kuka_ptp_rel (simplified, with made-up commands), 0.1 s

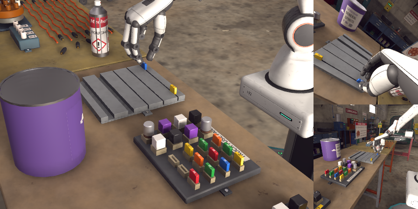R joints 42 -6 130 41 37 -87, 482 -228 44, 6 -1 -100, 100 -4 6, 16, tips 21 47 177, 33 85 178, 9 85 178, -14 57 93, -31 56 84. Torso joints 372. Base. Camera 1001 734 532, -43 -74 -52, -87 50 2

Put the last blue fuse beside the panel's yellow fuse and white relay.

PTP_REL {A1 -0.06, A2 0.00, A3 0.09, A4 0.12, A5 -0.11, A6 -0.03}
GRIP(16.4)
